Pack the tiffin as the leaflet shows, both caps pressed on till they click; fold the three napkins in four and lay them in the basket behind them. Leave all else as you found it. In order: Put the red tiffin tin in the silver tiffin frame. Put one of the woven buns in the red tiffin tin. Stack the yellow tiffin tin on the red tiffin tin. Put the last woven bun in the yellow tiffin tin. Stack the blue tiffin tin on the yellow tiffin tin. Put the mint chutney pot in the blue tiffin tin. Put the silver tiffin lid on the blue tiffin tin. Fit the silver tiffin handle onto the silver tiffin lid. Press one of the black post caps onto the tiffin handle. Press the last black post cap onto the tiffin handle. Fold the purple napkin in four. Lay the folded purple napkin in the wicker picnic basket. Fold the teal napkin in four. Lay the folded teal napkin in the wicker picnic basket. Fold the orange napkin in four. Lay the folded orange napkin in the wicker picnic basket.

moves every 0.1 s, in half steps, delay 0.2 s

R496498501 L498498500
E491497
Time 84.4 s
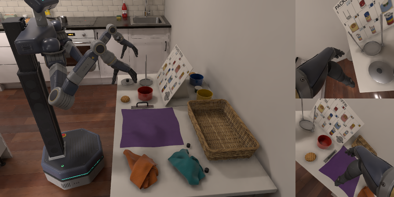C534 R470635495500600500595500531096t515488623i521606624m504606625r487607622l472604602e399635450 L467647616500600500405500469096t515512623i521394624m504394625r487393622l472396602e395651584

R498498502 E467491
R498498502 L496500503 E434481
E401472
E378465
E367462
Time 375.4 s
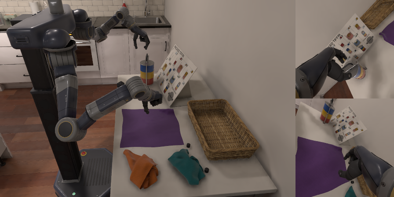C534 R506645447507599512549486586026t515519624i515575625m507544574r490541566l479539560e429635396 L491617580502600500401502511048t515489626i522416627m506435619r490460566l479461560e413609623

Lm501505476
Lm500501489
Lt500502500m500500494
Lm500500498
hold
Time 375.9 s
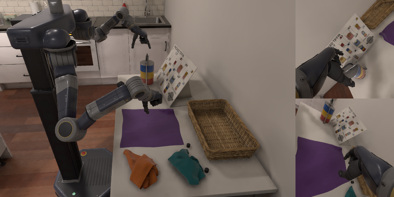C534 R506645447507599512549486586026t515519624i515575625m507544574r490541566l479539560e429635396 L491617580502600500401502511071t515511623i515394623m506456576r490460566l479461560e413609623

hold
hold
B501496500
B502488500
B504477500
B506467501
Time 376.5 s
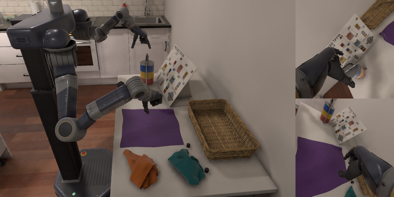C534 R506645447507599511549486586026t515519624i515575625m507544574r490541566l479539560e429635395 L491617580502600499401502511072t515512623i515394623m506456574r490460566l479461560e413609623

B508458501
B509451501
B510444500
B511440501
B511437501
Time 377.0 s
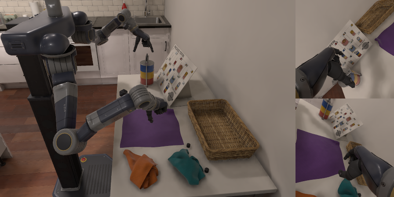C534 R512645428507599512549486586026t515519624i515575625m507544574r490541566l479539560e434635377 L496617561502600500401502511072t515512623i515394623m506456574r490460566l479461560e418609604

B511435501
B512435501
B512437501
B511441500
B509446500
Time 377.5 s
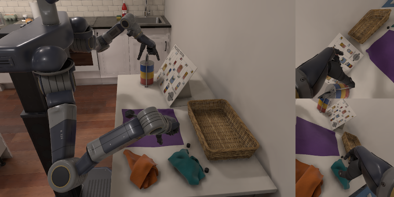C534 R521645395507599512548486586026t515519624i515575625m507544574r490541566l479539560e443635343 L505617527502600500401502511072t515512623i515394623m506456574r490460566l479461560e426609570

B508453501
B507461501
B506469500
B504479500
B502490500
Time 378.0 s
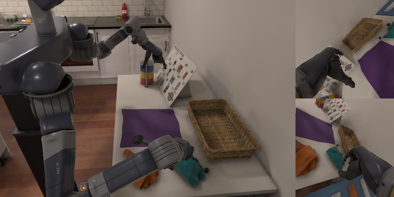C534 R528645367507599512548486586026t515519624i515575625m507544574r490541566l479539560e451635315 L512616499502600500401502511072t515512623i515394623m506456574r490460566l479461560e433609543

hold
hold
hold
hold
hold
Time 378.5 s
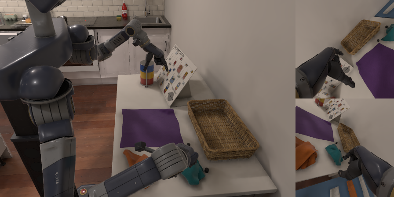C534 R530645362507599512548486587026t515519624i515575625m507544574r490541566l479539560e453635310 L513617495502600500401502511072t515512623i515394623m506456574r490460566l479461560e434610537

hold
hold
hold
hold
hold
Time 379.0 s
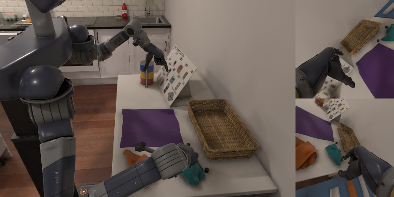C534 R530645362507599512548486586026t515519624i515575625m507544574r490541566l479539560e453635310 L514617494502600500401502511072t515512623i515394623m506456574r490460566l479461560e435609537

hold
hold
hold
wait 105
R500500502 L499502494500502500500t500499501i500501501
R504502504500498498500 L501506488500504498500t500497501i500503501
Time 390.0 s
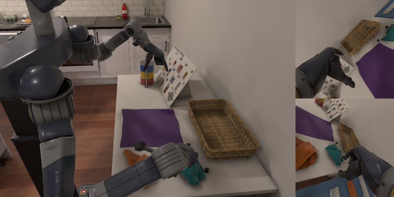C534 R530645362507599512548486587026t515519624i515575625m507544574r490541566l479539560e453635310 L514617495502600500401502511072t515512623i515394623m506456574r490460566l479461560e435609537

R509506509498494498500 L506512478502510498500
R515510513498492496500 L511518469504514498500t500496501i500502501
R519512516496490496500 L516524461504516498500t500494501i500501500
R521514516496490496500 L516526455502518496500t500490502i500505501m500500498r500499499l500500498
R520514518497488494500 L514526453502520496500t500498500i500502500m500501500r500500501l501500500
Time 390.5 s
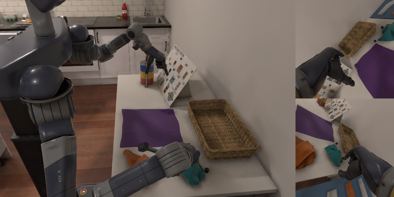C534 R533647364509599511544486589026t515519624i515575625m507544574r490541566l479539560e455634310 L516620489503600501402503519065t515508624i515399625m506456574r490460566l479461560e437611536

R520514518497488494500 L514526453504520496500t500492501i500508502m500500498r500499499l500500499
R520514518499490494500 L516526453504520496500t500501499i500501499m500500501r500500501l500500501e525506492
R522514518499490494500t500501500i500499500 L516526453502520496500t500499500i500502500
R522514518497490494500 L516526455502518496500t500493501i500508501m500500499r500500499l500500499
R520514518497488494500 L516528455504518496500t500497499i500502499m500500501r500500501l501500500
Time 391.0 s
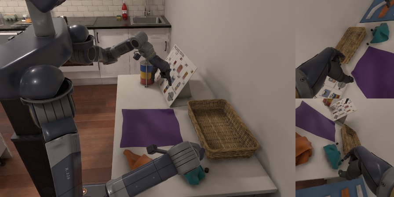C534 R539651369512599509534487593026t515519624i515575625m507544574r490541566l479539560e461633312 L521628477506600504407505537054t515500625i515406626m506456573r490460565l478461559e444614534

R520514518496488496500 L516528453504520496500t500499499i500500499
R522512518496490496500i500499500 L514526453502520496500t500502499i500500499m500500501r500500501
R522512518499490494500 L516526455502520496500t499497500i499503500
R521514516499488494500 L516526455504520496500e529502487
R521514516497488494500 L514526455504520496500t500496500e529502487
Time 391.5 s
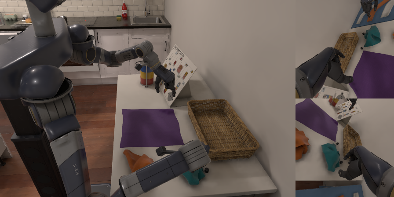C534 R546656374516598507523489597025t515519624i515574625m507544574r490541566l479539560e468632315 L526635464510599506416505554050t516498625i515409626m506456574r490460566l479461559e451617530

R520514518497490494500 L516526455502520496500t500497500i500506500e530506483
R520514518497490494500 L516528453502518496500t500497500i500507500e530506481
R520514518499490494500 L516528455502518496500t500493500i500505500
R518516518499490494500 L516528457504520496500t500492500i500503500
R516518518499488494500 L518530459504520496500i500504500
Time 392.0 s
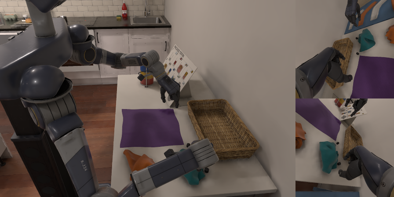C534 R553660379520598507512491599024t515519624i515574625m507544574r490541566l479539560e474630318 L531643451514599507427505569040t515492625i515418626m506456574r490460566l479461559e460618525

R517518516499488494500t500505499i500495499m500500499r500500499l500500499 L522538458503522494500t500497500i500505500
R519518516499490494500t500501500i500499500m499500500l500501500 L526548454503524492500t500497500i500505500
R517520516499490494500t500504500i500496500 L528554456505526490500t500497500
R515520515499488494500t500498501i500502501m500500501 L532556459505526490500i500505499
R515520517501488494500t500499500 L532558461503526490500t501490499i501513498m500500498r500500498l500500499
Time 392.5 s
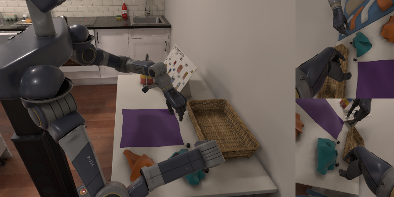C534 R559665383524597508501492600021t515522624i515572625m506544574r490541566l479539559e480629322 L538654439520598507444505583029t515484625i515423626m506457574r490460566l479461559e467621519

R515520517501490494500t500499500i500501500l500499500 L532558461503526490500t500499500i500503500m501500500r499500500l500500501e529504470
R513520513499492494500 L529550464503524492500t501493499i501507499m500500499r500500499l500500499
R511516511499492494500 L525542470503520492500t500501500i500496500m500500501r500500501l500500501
R507510509500494496500e513492507 L516530479503514494500
R503504506500496498500 L507518489500510496500i499496501m500500501
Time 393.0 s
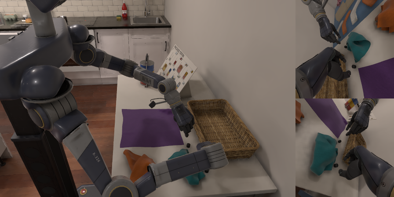C534 R563671387529595510491493599022t515521624i516572625m506544574r490541566l479539560e484629326 L548669429529596505465505594018t516477624i516432625m506457573r490460565l479461559e474623511

L502506496
R498498502
L498498500
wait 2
R498502502 L498502502
R500504502 L498504502
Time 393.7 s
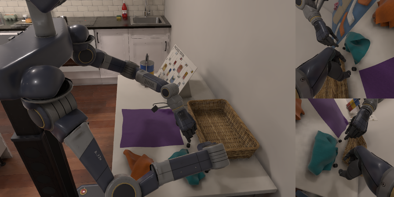C534 R564672388530595510488493599022t515521624i516572625m506544574r490541566l479539560e486628327 L550673426531595504471505596022t515479624i515428626m506457574r490460566l479461560e476624507

R500506504 L500506502
R502508504 L500508502
R502508504 L500508502t500499500
R502508504t500501500 L500508502
R500508504 L500508500
